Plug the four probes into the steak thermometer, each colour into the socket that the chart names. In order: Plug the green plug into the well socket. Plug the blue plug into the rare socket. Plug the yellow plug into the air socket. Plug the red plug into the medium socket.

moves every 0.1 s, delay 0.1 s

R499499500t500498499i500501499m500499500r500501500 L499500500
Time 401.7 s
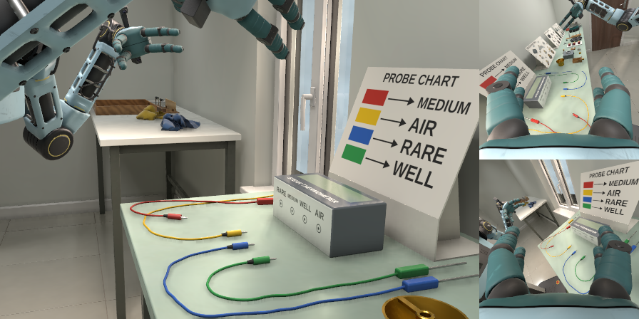C512 R498489390516526595588540475112t519434631i519566631m481566631r481434631e424516340 L450497508553515417417529452112t519566631i519434631m481434631r481566631e379551540

Rt500487494i500512494m500498500r500502500
Rt500477487i500515493m500486504r500514504
Rt500477485i500515492m500484504r500516504
Ri500514491m500484504r500516504
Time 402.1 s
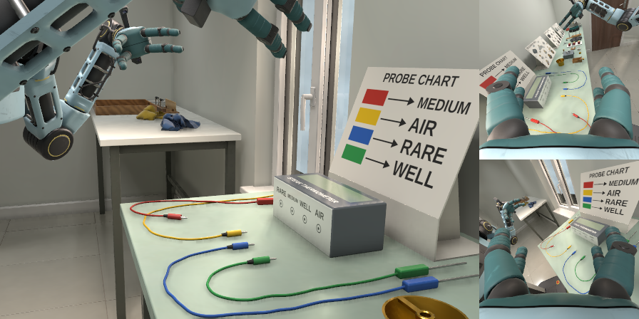C512 R498489390516526595588540475112t519417623i519576626m481559633r481441633e424516340 L450497508553515417417529452112t519566631i519434631m481434631r481566631e379551540

Ri500513490m500484503r500516503
Ri500510492m500484502r500516502
Rm500484501r500516501
Rm500486500r500514500
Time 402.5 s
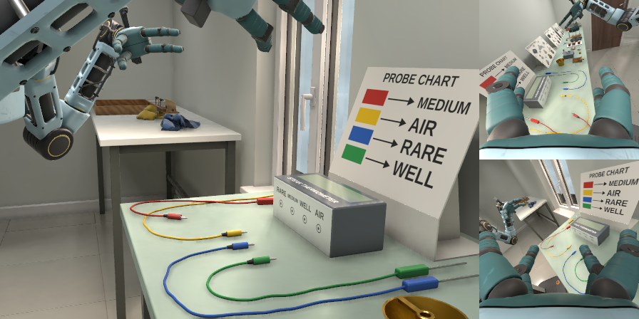C512 R498489390516526595588540475112t519408615i519590617m481541637r481459637e424516340 L450497508553515417417529452112t519566631i519434631m481434631r481566631e379551540

Rm500489499r500511499
Rm500492499r500508499
Rm500493498r500507498
Rm500494498r500506498
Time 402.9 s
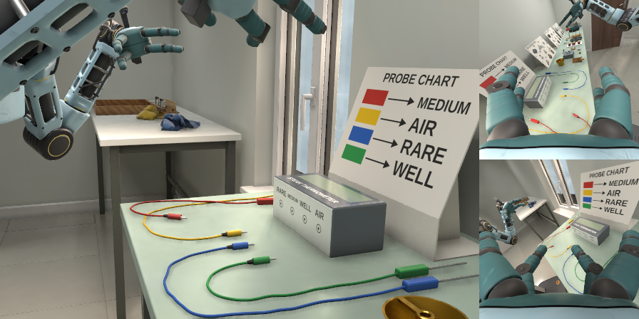C512 R498489390516526595588540475112t519408615i519591615m481528636r481472636e424516340 L450497508553515417417529452112t519566631i519434631m481434631r481566631e379551540

Rm500495498r500505498
Rm500495498r500505498
Rm500495498r500505498
Rm500495498r500505498
R498499500m500496498r500504498
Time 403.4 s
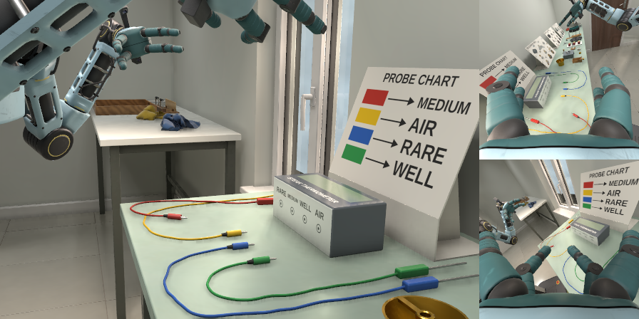C512 R498489390516526595588540475112t519408615i519591615m481521633r481479633e424516340 L450497508553515417417529452112t519566631i519434631m481434631r481566631e379551540

R497499501
hold
hold
hold
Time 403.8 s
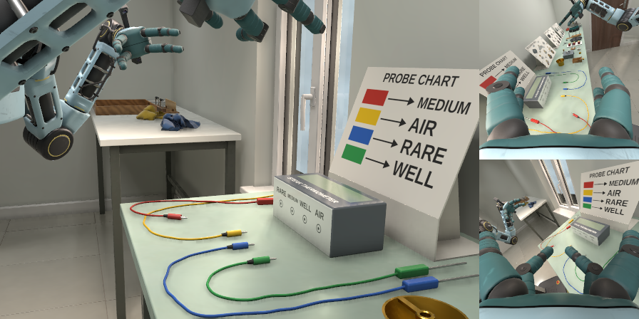C512 R497489390516526595588540475112t519408615i519591615m481517632r481483632e424516339 L450497508553515417417529452112t519566631i519434631m481434631r481566631e379551540

B500501500
B499508499
B498520498
L498500504 B496533496
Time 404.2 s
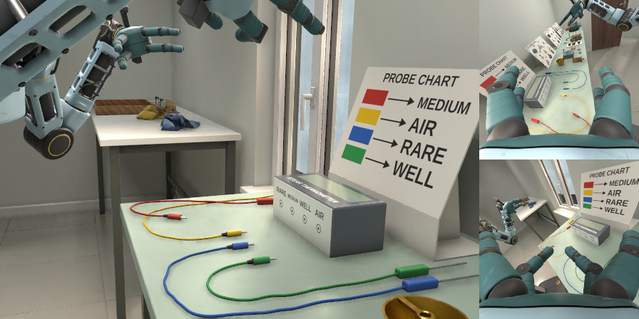C512 R497490391516525595588540475112t519408615i519591615m481517631r481483631e424516341 L450497509553516417417529452112t519566631i519434631m481434631r481566631e379551541

B495544495
B494553495
B493557494
B493558494
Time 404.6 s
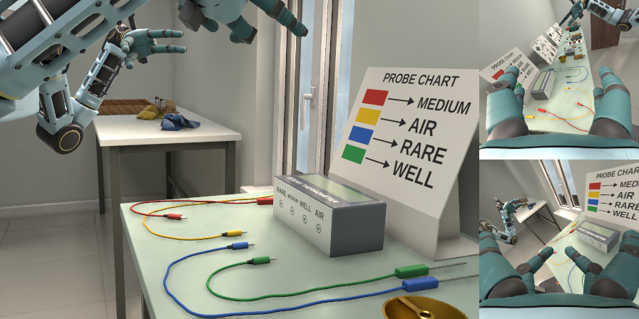C512 R495489411517526595588540473112t519408615i519591615m481517631r481483631e422516358 L449497529552515416416528453112t519566631i519434631m481434631r481566631e379551559

B494556494
B495551495
B495543495
B496532497
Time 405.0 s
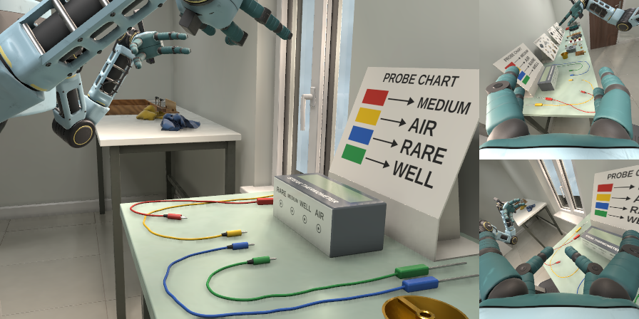C512 R493489432519526595587540472112t519408615i519591615m481517631r481483631e418516381 L449497552550515415415528455112t519566631i519434631m481434631r481566631e379551583

B498518498
hold
R499501493
hold
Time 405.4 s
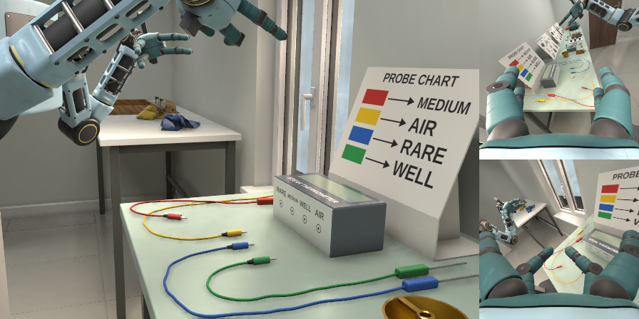C512 R492489438520526595587540471112t519408615i519591615m481517631r481483631e417516390 L449497558550515415415528455112t519566631i519434631m481434631r481566631e380551592

hold
hold
hold
hold
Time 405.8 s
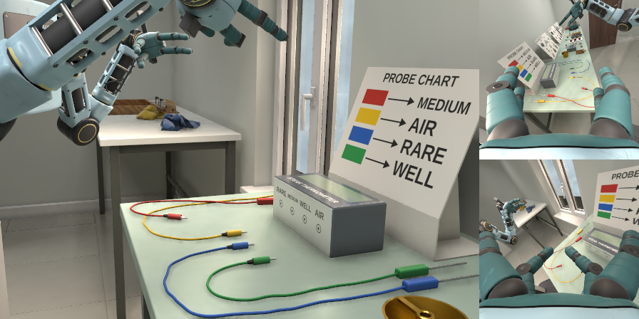C512 R492489437519526595587540471112t519408615i519591615m481517631r481483631e417516390 L449497557550515415415529455112t519566631i519434631m481434631r481566631e380551592

hold
hold
R499499501501500501500
R500496504504501503500
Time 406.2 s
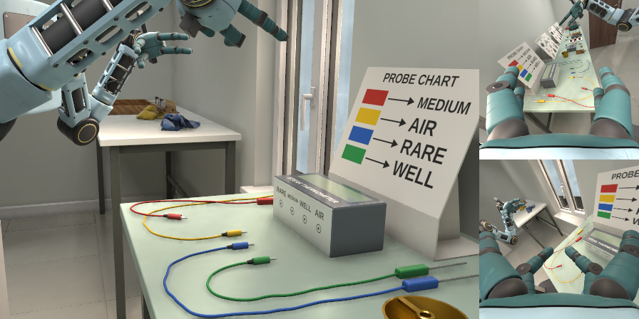C512 R492489437519526595587540471112t519408615i519591615m481517631r481483631e417516390 L449497557550516415415529455112t519566631i519434631m481434631r481566631e380551592

R502491508509503508500
R504486511515505513500e499504501
R506480514521507520500e498505501
R508475516527507526500e496507501
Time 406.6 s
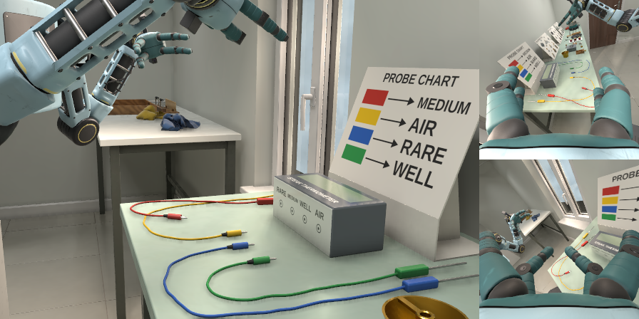C512 R494486440521517596581553473112t519408615i519591615m481517631r481483631e417517390 L449497557550515415415529455112t519566631i519434631m481434631r481566631e380551592

R510470516534506534500e497509503
R513467514541505541500e497511504
R516465510548502549500e496513504
R519466503554498556500e495515505
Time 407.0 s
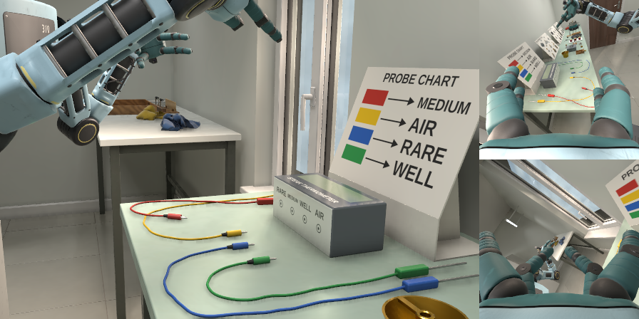C512 R498475445527487595549587498112t519408615i519591615m481517631r481483631e417519391 L449497557550515415415529455112t519566631i519434631m481434631r481566631e380551592

R524471496560494562500e494516505
R529479488565489567500
R534492482570484570500
R538508478575480572500
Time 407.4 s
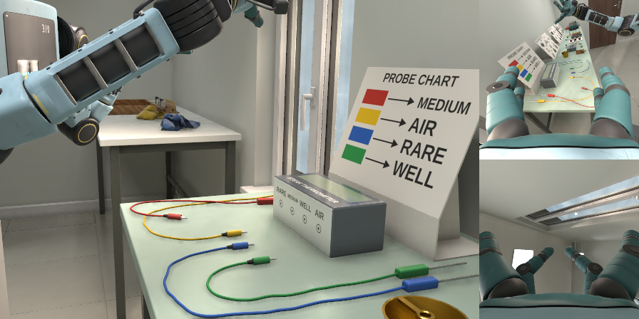C512 R507464443545452575478576561112t519408615i519592615m481517631r481483631e415524392 L449497557550515415415529455112t519566631i519434631m481434631r481566631e380551592

R541527477580477573500
R541548480583477572500
R537567486585479571500
R529583494585482570500e491519509
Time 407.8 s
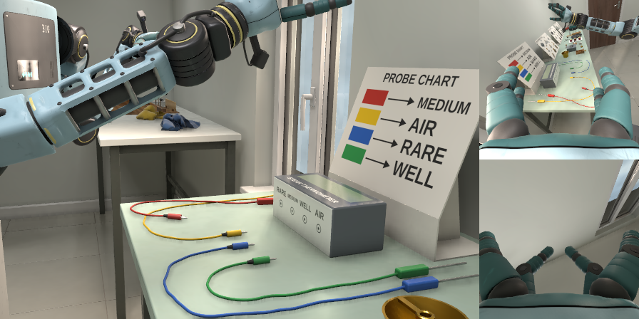C512 R522474435576449541438461568112t519408615i519592615m481517631r481483631e412529394 L449497557550515415415529455112t519566631i519434631m481434631r481566631e380551592

R519595500584487568500e490516506
R507602495582495565500e487512502
R494604490576504562500e485509499
R482601489569510559500e484507496
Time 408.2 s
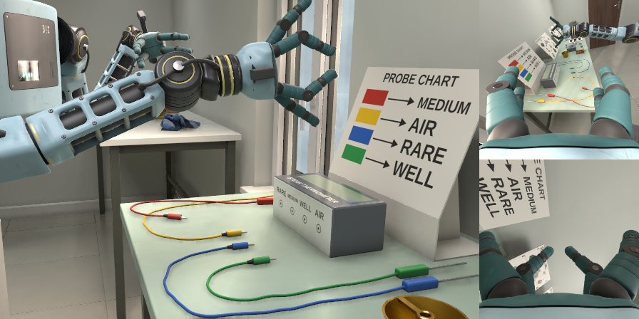C512 R530508433597493522497402482112t519408615i519592615m481517631r481483631e408535396 L449497557550515415415529455112t519566631i519434631m481434631r481566631e380551592

R472593494561514555500e486505496
R465582499552516551500e488504496
R462569504543516545500e490503497
R462556505534515539500e492502497
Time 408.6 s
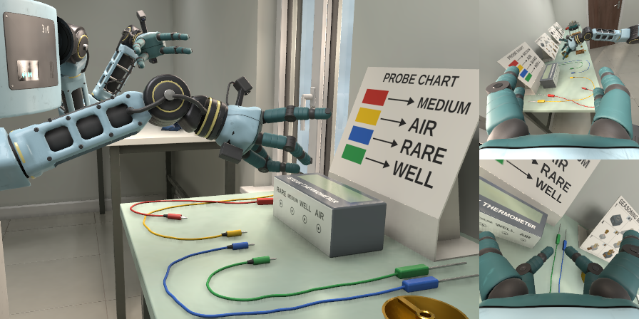C512 R520541431589542520540453421112t519408615i519592615m481517631r481483631e402538395 L449497557550515415415529455112t519566631i519434631m481434631r481566631e380551592

R466543503526514532500e493500497
R472531499519512525500e495499497
R481520497512509517500
R489510497506505509500
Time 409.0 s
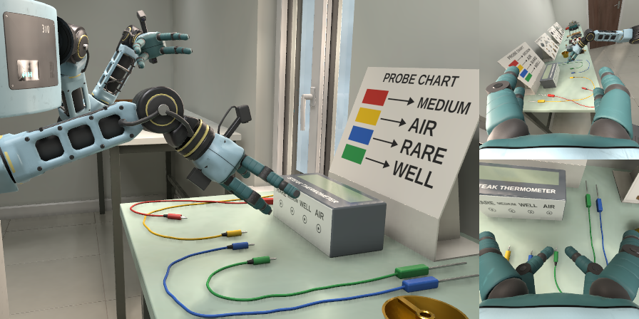C512 R509557432572565524535495406112t519408615i519592615m481517631r481483631e399538394 L449497557550515415415529455112t519566631i519434631m481434631r481566631e380551592

R495503498502502504500
hold
hold
hold
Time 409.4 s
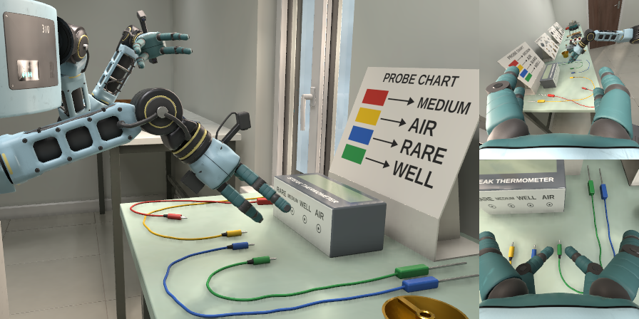C512 R507558431569568524532500405112t519408615i519592615m481517631r481483631e398538393 L449497557550515415415529455112t519566631i519434631m481434631r481566631e380551592

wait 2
L501499500499500501500
L507499501496500502500e507502498
L517499501491499504500e513504495
L527499500487499507500e521506492
L539500496484500510500e528506490
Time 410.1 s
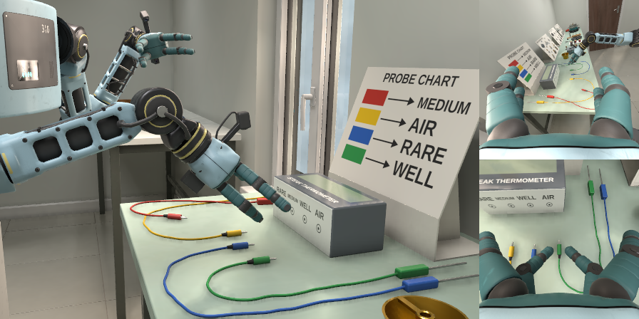C512 R507558431569568524532500405112t519408615i519592615m481517631r481483631e399538393 L452496557550513414415525454112t519566631i519434631m481434631r481566631e382551591

L549501490481501513500e536505487
L559504481480502517500e542504483
L567506468480503521500e548502480
L572510452483504524500e553498478
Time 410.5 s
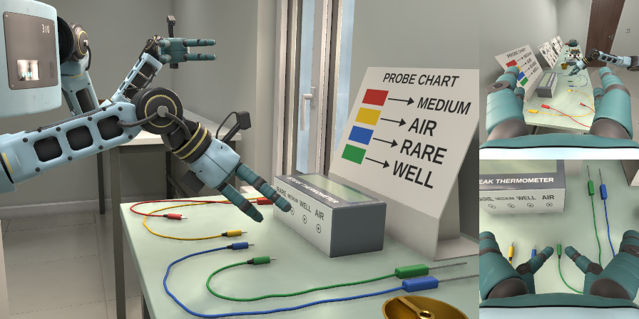C512 R507558431569568524532500405112t519408615i519592615m481517631r481483631e399538393 L468497555547501412412502453112t519566631i519434631m481434631r481566631e393553588

L574513434487505526500e556494476
L572517415493506527500e558488474
L565521400500505527500
L555526389507504525500
